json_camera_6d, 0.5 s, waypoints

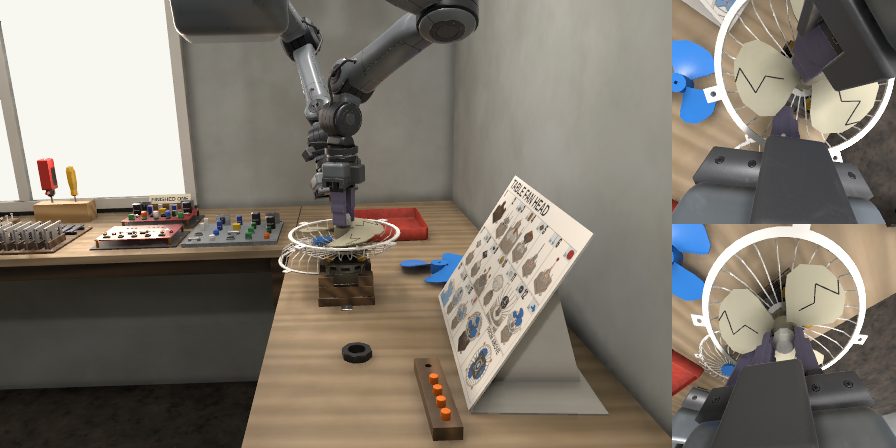R 16 -14 1178, 4 96 26, -44 25 -86, 30. L 16 0 1261, 20 95 -23, -94 12 -32, 0. Base. Camera 473, -4 -96 -26
{"right": {"position": [0.016, -0.014, 1.178], "rotation": [0.899, 0.083, -0.431, -0.437, 0.250, -0.864], "gripper": 0.030}, "left": {"position": [0.016, 0.000, 1.261], "rotation": [0.272, -0.281, -0.920, -0.941, 0.122, -0.315], "gripper": 0.000}, "base": [0.000, 0.000, 0.000]}

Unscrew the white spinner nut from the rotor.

{"right": {"position": [0.016, -0.016, 1.178], "rotation": [0.987, -0.075, 0.143, 0.158, 0.252, -0.955], "gripper": 0.000}, "left": {"position": [0.015, 0.000, 1.261], "rotation": [0.272, -0.281, -0.920, -0.941, 0.122, -0.316], "gripper": 0.000}, "base": [0.000, 0.000, 0.000]}
